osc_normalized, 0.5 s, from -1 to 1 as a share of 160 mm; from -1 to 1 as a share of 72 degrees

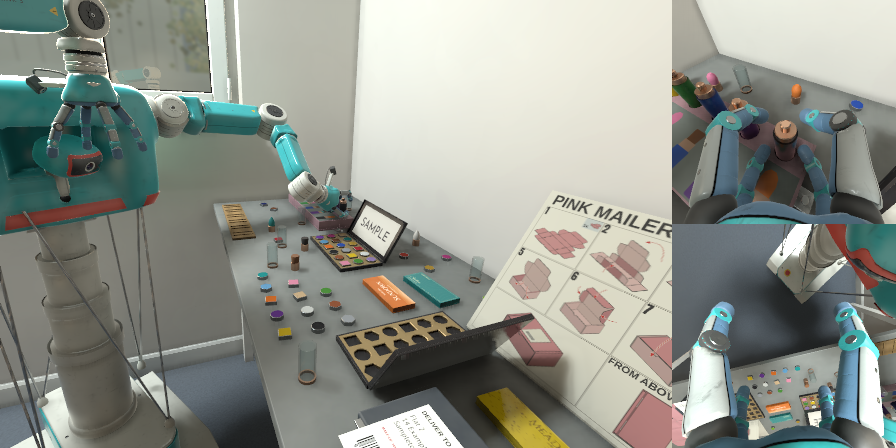R 289 26 307, 0 0 -100, 0 100 0, 126, tips 0 -73 123, 72 0 123, 0 72 123, -72 0 123. L 341 702 76, 0 90 -43, 71 30 64, 50, tips 0 31 123, 31 0 123, 0 -32 123, -32 0 123. Base. Camera 1032 -212 402, -58 74 -33, 78 63 4

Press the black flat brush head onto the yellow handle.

[0.000, 0.000, 0.000, 0.000, 0.000, 0.000, -1.00, 0.000, 0.000, 0.000, 0.000, 0.000, 0.000, 0.000, 0.000, 0.000, 0.000, 0.000, 0.000, 0.008, -0.041, 0.184, -0.022, -0.003, 0.003, 0.21, 0.000, 0.000, 0.000, 0.000, 0.000, 0.000, 0.000, 0.000, 0.000, 0.000, 0.000, 0.000, 0.000, 0.000, 0.000]
